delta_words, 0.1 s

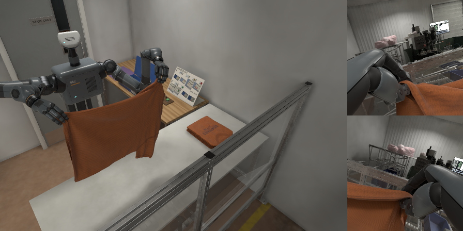R -495 664 840, 62 79 -4, 58 -49 -65, 0, tips 18 47 120, 24 58 125, 6 56 124, -13 51 121. L -72 660 1218, -9 75 -65, -58 50 65, 0, tips 16 -44 121, 24 -56 126, 6 -53 125, -13 -48 121. Base. Camera 2195, 1 60 80, 100 -2 0

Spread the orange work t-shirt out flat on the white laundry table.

R left 3 up 36 near 1 tipaway 0t503522488i498478490m500490495r500500500 L right 1 up 35 away 3 tipaway 0t505475487i498524489m500510495r500500500 B500500500
